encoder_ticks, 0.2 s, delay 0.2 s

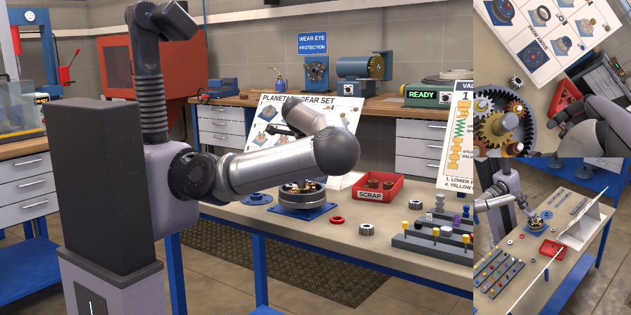R joints 152 74 48 133 -97 -73 58, 421 -190 913, 0 0 -100, 100 0 0, 22, tips 13 15 104, 12 63 105, 5 36 62, -8 34 56. Torso joints 606. Base. Camera -599 -863 1268, 71 66 -24, 67 -74 -6
3783,2885,2597,3562,945,1219,2706,22,13,15,104,12,63,105,5,36,62,-8,34,56,606,0,0,2048

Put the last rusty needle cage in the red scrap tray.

3772,2900,2579,3591,915,1226,2728,22,13,15,104,12,62,105,5,36,62,-8,34,56,606,0,0,2048
